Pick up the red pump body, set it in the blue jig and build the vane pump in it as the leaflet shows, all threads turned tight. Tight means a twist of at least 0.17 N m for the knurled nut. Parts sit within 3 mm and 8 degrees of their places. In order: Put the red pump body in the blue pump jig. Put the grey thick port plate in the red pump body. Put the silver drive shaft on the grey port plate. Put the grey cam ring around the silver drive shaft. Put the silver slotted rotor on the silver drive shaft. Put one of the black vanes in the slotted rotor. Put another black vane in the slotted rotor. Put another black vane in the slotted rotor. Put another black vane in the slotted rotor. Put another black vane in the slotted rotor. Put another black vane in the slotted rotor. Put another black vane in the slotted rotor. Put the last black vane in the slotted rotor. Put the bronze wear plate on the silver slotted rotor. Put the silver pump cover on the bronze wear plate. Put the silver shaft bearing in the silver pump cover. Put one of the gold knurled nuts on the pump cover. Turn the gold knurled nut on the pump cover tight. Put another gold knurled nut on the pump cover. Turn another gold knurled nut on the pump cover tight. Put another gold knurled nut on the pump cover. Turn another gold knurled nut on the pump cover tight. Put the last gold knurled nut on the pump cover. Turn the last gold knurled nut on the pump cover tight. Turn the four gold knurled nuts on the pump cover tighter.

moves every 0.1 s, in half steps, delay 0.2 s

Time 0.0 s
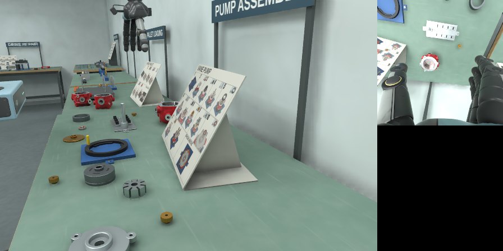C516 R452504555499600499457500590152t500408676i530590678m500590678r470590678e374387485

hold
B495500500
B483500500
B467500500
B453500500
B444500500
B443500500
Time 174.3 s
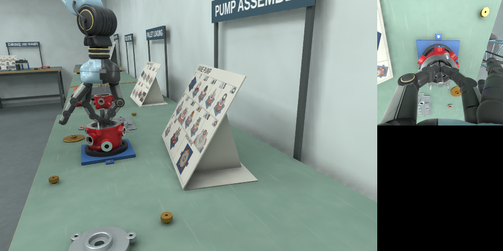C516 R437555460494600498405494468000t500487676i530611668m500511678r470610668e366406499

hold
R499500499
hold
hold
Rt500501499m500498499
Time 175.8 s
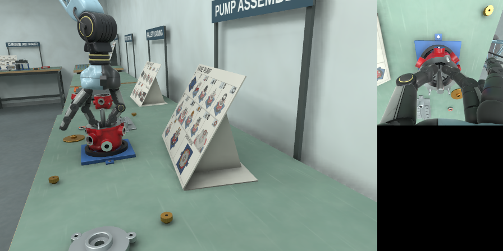C516 R437559460495600498405494468008t500483676i530612667m500514678r470611667e368408499

Rt500499500
hold
hold
R500480500t500498501
R500464500
R500468500i500502499r500502499
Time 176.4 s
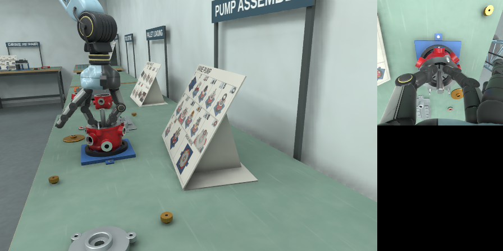C516 R437559460495600498405494468010t500483675i530621660m500516678r470621661e368408499

Rt500500499i500503498r500503498
Rt500501500i500503498r500503498
Ri500502498
hold
Rt500496502m500504501r500501499
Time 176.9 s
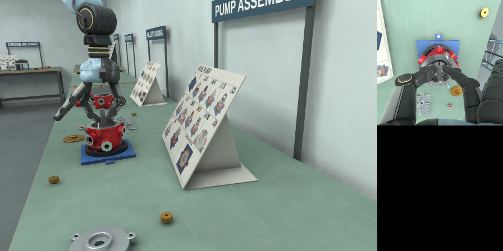C516 R437554460495600498405494468011t500482676i530623658m500516678r470624658e365405499

Rt500479506m500521505r500502498
Rt500455507m500547506
Rt500436501m500564500
Rt500443495m500554495
Rm500533493
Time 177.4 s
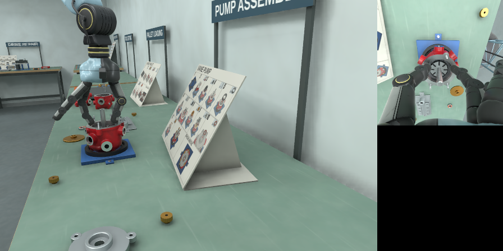C516 R437554460495600498405494468066t500457683i530625657m500546685r470623659e365405499

Rt500480493r500503497
hold
hold
R500476500t500501499m500498499r500502498
R497456503500498500500t500506500m500494500
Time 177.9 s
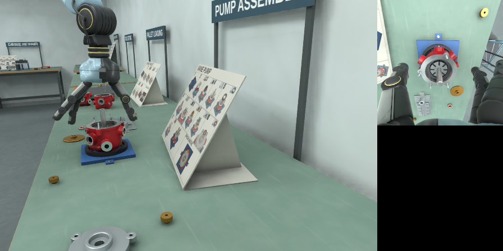C516 R437554460495600498405494468152t500409676i530625657m500590679r470623659e365405499

R479454519501494501500t500509500m500491500
R457472539501484501500t500511500m500490500
R430496565503462500500t500510499m500489499
R409516581503442497500t500508499m500490499
R400532589503430497500t500507499m500490499
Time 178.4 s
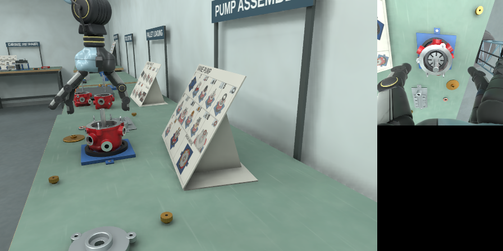C516 R432546465495600498408494461136t500419676i530625657m500579679r470622660e357400497

R403544589503426497500t500506500m500490500
R406554587504424499500t500507500m500489500
R408562583504426499500t500507500m500488500
R416574575503428497500t500508500m500488500
R428582564503434497500t500508500m500488500
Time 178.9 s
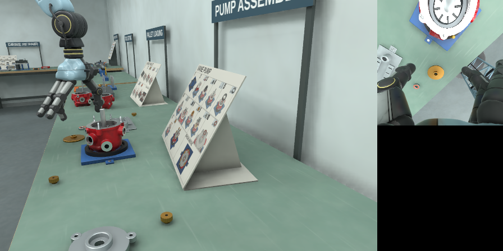C516 R408556487498600499449498414110t500429676i530625657m500562678r470622660e343393493

R451578544503454497500t500509500m500489499
R473564524501476499500t500509500m500488494
R490540509503490500500t500509500m500488489
R498522504t500510500m500489485
R501508499t500510500m500490488
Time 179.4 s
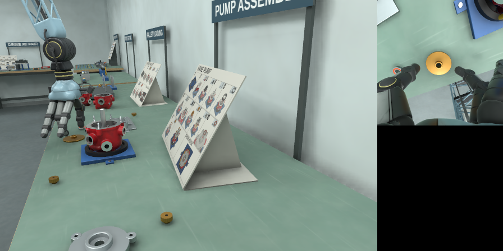C516 R394574500500600499489499401081t500440676i530625657m500544674r470622660e349397498

Rt500509498m500490493
Rt500510492m500497497
Rt500511488m500497499
Rt500511484m500497500
Rt500510488m500497500
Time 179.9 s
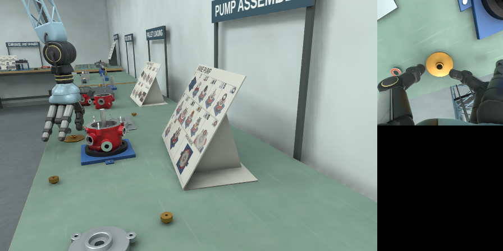C516 R394576500500600500490500401053t500454672i530625657m500530660r470622660e353399497

Rt500509493
Rt500507498
Rt500497505i500499501m500495499r500502498
Rt500494503i500501500m500499500r500503497
R500502500t500498500
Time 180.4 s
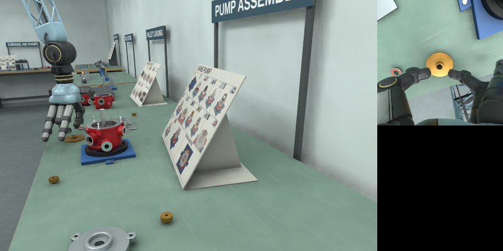C516 R395576500500600501490501401036t500469657i530625657m500527660r470622660e353399497

R499514501t500502497m500502500
R497528503
R499532501
R500526500t500504500
R499514499t500504499i500499500m500496499r500503497
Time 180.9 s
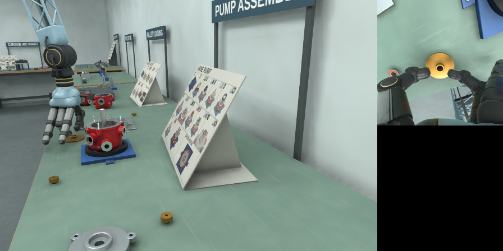C516 R394580500500600500490500401037t500467658i530624657m500527660r470621660e356400498

Rt500507498i500496503m500491497r500499500
R500500500t500501500i500501499m500500501r500504496
Rt500501500i500503497m500503501r500503497
Rt500499501i500503497r500507494
Rt500502500i500505495m500496500
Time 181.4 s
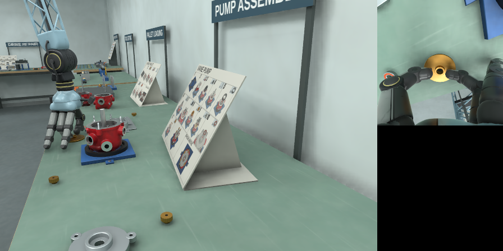C516 R394582500500600501490501401028t500472657i530619662m500523659r470618663e360402498

Rt500505500m500495500
Rt500506500
Rm500495500
Rt500503500m500495500r500502498
Rt500503500m500495500
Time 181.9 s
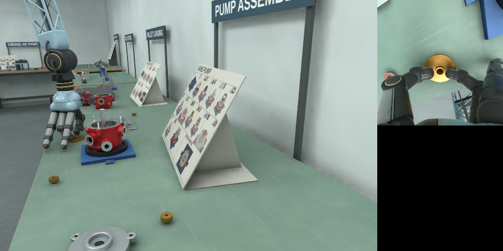C516 R394582500500600501490501401023t500475658i530619662m500521660r470623659e360402498

Rt500503500m500500501
Rt500504500m500501500
Rt500500499m500497499
Rt500501498i500504497m500494497r500500499
Rt500502498i500502498m500493497r500499501
Ri500501499r500498501
Ri500499501r500499500
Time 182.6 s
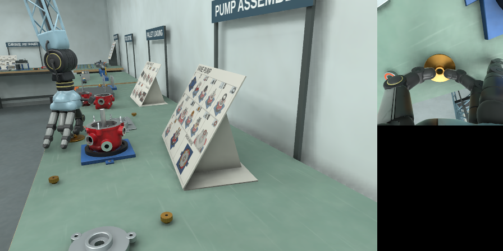C516 R394582500500600501490501401016t500478658i530619662m500518660r470622660e360402498

Rt500504498i500495504m500493497r500499501
Rr500493505
hold
Rt500505497i500496503m500491496r500495504
Rt500506497i500495503m500490496r500495504
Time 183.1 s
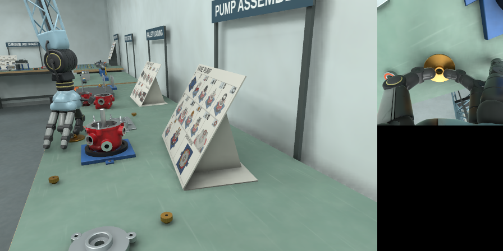C516 R394582500500600501489501401016t500478658i530617664m500517660r470618663e360402498

Ri500495504r500495503
Rt500507497i500495503m500489495r500497502
Ri500495503m500488494r500499501
Rt500508496i500498501m500487494r500496502
R500502500t500509496i500496503r500497502
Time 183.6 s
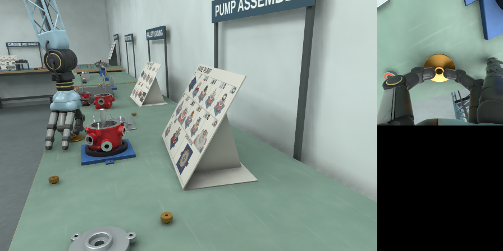C516 R394582500500600501490501401016t500478658i530611668m500517660r470609669e360402498

R500504500i500494503m500485493r500499500
R500506500t500510495i500495503r500496502
R500508500m500484492
R500510500i500494503r500493504
R500512500500500500500r500493504
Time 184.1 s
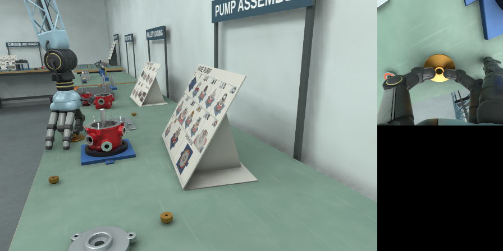C516 R394582500500600500489500401016t500478658i530605671m500517660r470607670e360402498

R500510500
R500506500i500493503r500493504
R500500500
R500492500i500493503
R500484500
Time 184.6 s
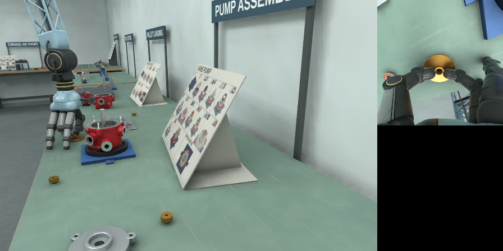C516 R394582500500600499489499401016t500478658i530603673m500517660r470604672e359403500

R500478500
R500478500i500497502r500498501
hold
R500494500
hold
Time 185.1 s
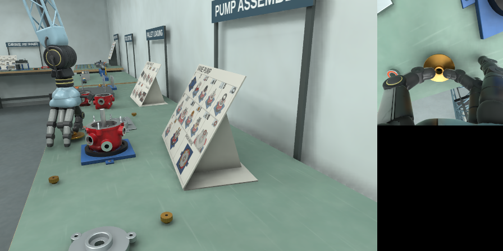C516 R394579500500600500489500401015t500478659i530596675m500516660r470599675e356400498

hold
R501482499500502500500
R504462496500504500500
R513438488500510500500
R527424476500518500500
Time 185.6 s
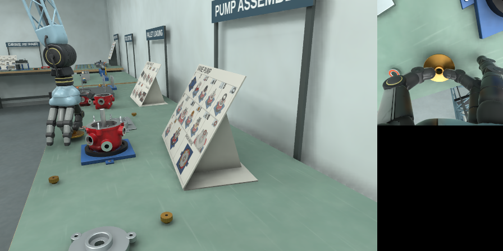C516 R394578500500600500489500401015t500478659i530594677m500516660r470598675e354399498

R549412462500528500500
R564408446500534500500
R579414432499538499500
R586424426499538499500
R594436422499538499500
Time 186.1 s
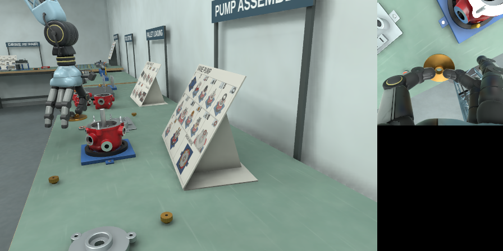C516 R403558493501600501471501404015t500478659i530594677m500516660r470598675e340392490

R595446420499538499500
R591460424499534499500
R580472434499528499500
R561488448500518500500
R543500461500510500500
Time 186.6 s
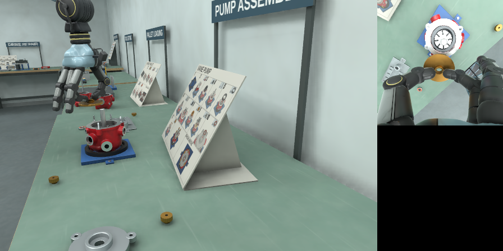C516 R425543474501600500442501419015t500478659i530594677m500516660r470598675e344391487

R522508480
R509510492
R501506499
R500502500499500499500
hold
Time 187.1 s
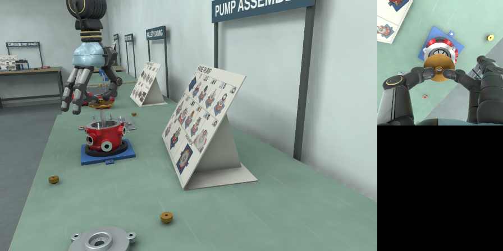C516 R435543465501600500435501424015t500478659i530594677m500516660r470598675e353395488

hold
hold
hold
hold
R499510499
R500522497
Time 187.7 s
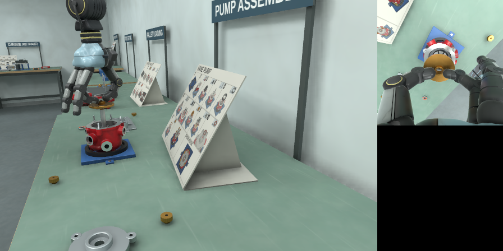C516 R435544465502600500435501424015t500478659i530594677m500516660r470598675e353395489

R500540497
R500550500
R500554500
R501552501
R500542500
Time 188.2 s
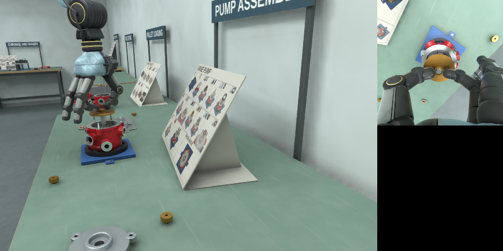C516 R435551465501600500435501424015t500478659i530594677m500516660r470598675e358398490

R499528499
R499514499
hold
hold
hold
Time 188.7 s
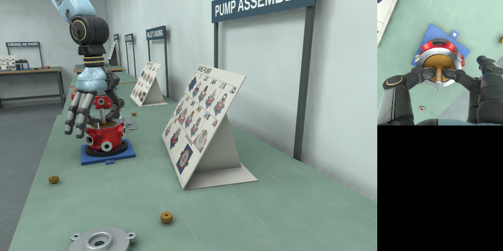C516 R435561465502600500435501424015t500477659i530594677m500516660r470598675e365402492

Rt500508496m500488494r500499500
Rt500503498m500496498
Rt500499500m500501500r500501500
Rr500501500
Rt500499500m500502500
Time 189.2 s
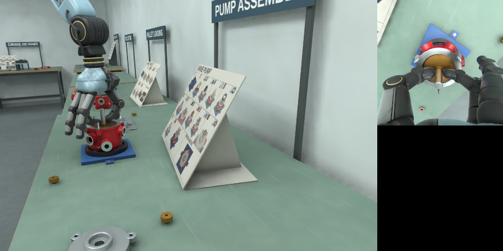C516 R435561465502600500435501424015t500477659i530594677m500516660r470597675e365402492

Rt500498500m500502500
Rt500496500m500504500
Rt500496500i500506497m500505500r500505497
Rt500499500i500517491r500514491
Ri500519489r500516490
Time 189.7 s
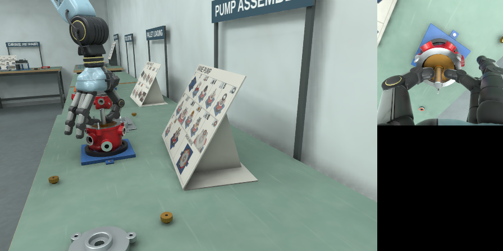C516 R435561465502600500435501424021t500475659i530594677m500519660r470598675e365402492

Ri500518489r500516489
Ri500514489r500514490
Ri500511491r500510492
Rt500501499r500507494
Ri500508493
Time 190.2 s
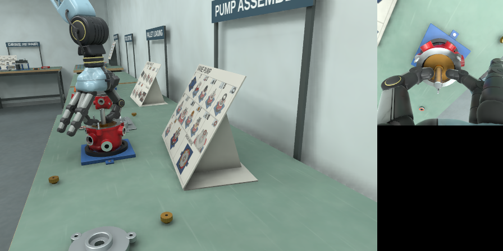C516 R435561465502600500435501424025t500474658i530619662m500522661r470620661e365402492

hold
R500486500t500497500i500505496m500503500
R500460500t500494500m500507499
R500432500t500490501m500510500
R500418497t500489503m500512503
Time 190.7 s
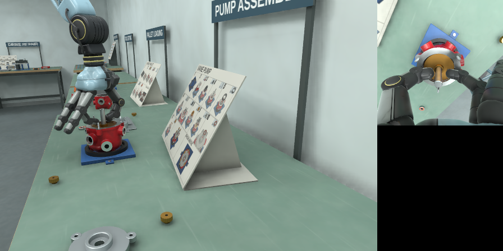C516 R435559465502600500435501424026t500474658i530625657m500524661r470624657e364402492

R509430471t500488508m500512508
R521458430t500488512m500512513
R530486393t500487515m500507513
R536500372500498500500t500488511m500510510e557518468
R536506366500496500500t500488506m500511505
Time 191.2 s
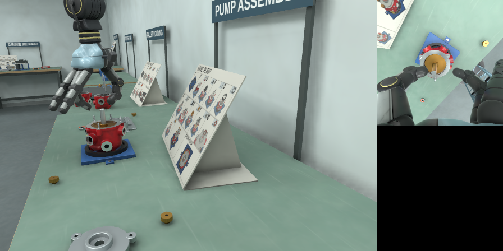C516 R437544456502600500435501424061t500458667i530624657m500542670r470625657e355396487

R536510366t500489502m500513502
R536512366499498501500t500489500m500512501
R537514365t500489499m500512500
R537518365500498500500t500490499m500511500
R538522362499498499500
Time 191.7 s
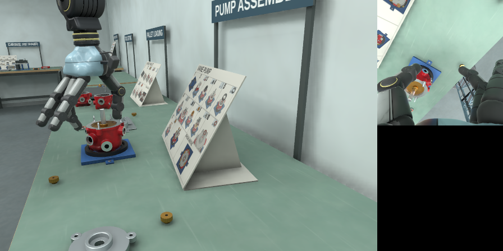C516 R446546422501600500437501422095t500439676i530624657m500558678r470625657e372401476

R538524359499498499500
R538526359499498499500
R539530361500498500500
R539536361500496500500
R539542363
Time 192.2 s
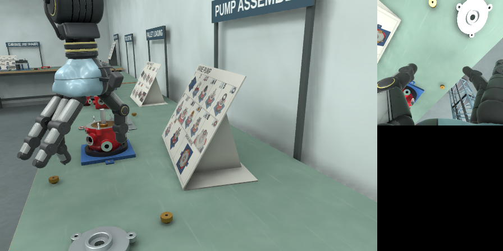C516 R456552387500600501438501421112t500432676i530624657m500567678r470625657e391413458

R536550366497498500500
R534556379
R525558408497498497500
R517552441
R509536474
